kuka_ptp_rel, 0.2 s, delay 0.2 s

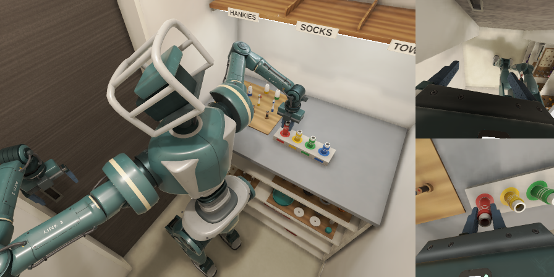R joints 100 49 103 124 -84 -69 -90, -40 -526 84, 0 1 -100, -99 -10 0, 27. L joints 24 103 -14 123 -74 92 -151, 311 402 251, 0 0 -100, 0 -100 0, 110. Torso joints 397. Base. Camera -375 241 943, 51 -40 -76, -69 -72 -9

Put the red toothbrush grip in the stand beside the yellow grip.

R: PTP_REL {A1 -0.02, A2 0.31, A3 0.86, A4 -0.25, A5 0.48, A6 0.73, A7 -0.15}
R: GRIP(17.1)
